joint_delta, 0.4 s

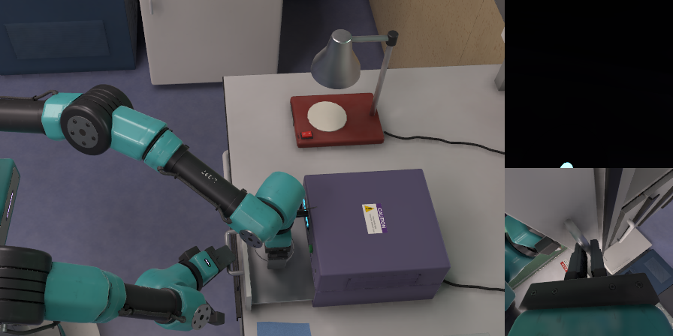R joints 4 44 103 112 33 -50, 678 -92 50, 66 64 -41, -50 -3 -86, 10. L joints -24 72 48 -20 70 36, 786 -53 30, 0 0 -100, 6 -100 -1, 86. Camera 690 -751 1281, 4 59 -81, 100 -3 2

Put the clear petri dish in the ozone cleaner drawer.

R501502500496499505491 L500500500500500500508
